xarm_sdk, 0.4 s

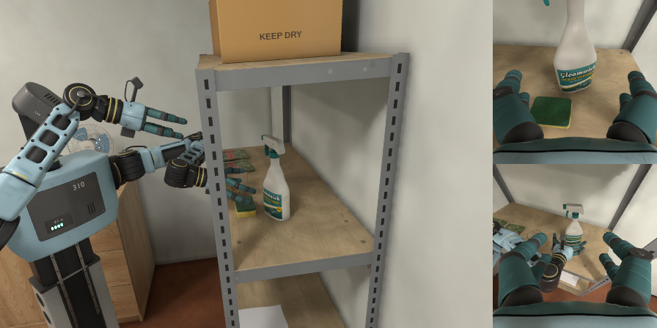R 399 201 357, 41 82 -40, 91 -42 7, 79, tips 18 -47 131, 19 48 131, -19 47 131, -19 -47 131. L 471 390 124, 60 72 -35, 76 -65 -1, 112, tips 19 79 123, 19 -79 123, -19 -79 123, -19 79 123. Camera 1034 -300 548, -59 72 -37, 79 61 -7
right.set_servo_cartesian([399.0, 201.1, 357.1, 170.0, -65.9, 74.4])
right.set_gripper_position(600)
right.move_thumb(18.5, -47.4, 130.7)
right.move_index(18.6, 47.6, 130.9)
right.move_middle(-18.6, 47.4, 130.8)
right.move_ring(-18.6, -46.7, 130.8)
left.set_servo_cartesian([471.0, 389.6, 123.5, -177.6, -69.5, 47.4])
left.set_gripper_position(850)
left.move_thumb(18.8, 79.2, 123.0)
left.move_index(18.6, -79.2, 123.0)
left.move_middle(-18.6, -79.0, 122.9)
left.move_ring(-18.6, 78.6, 123.1)

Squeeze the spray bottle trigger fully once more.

finish()
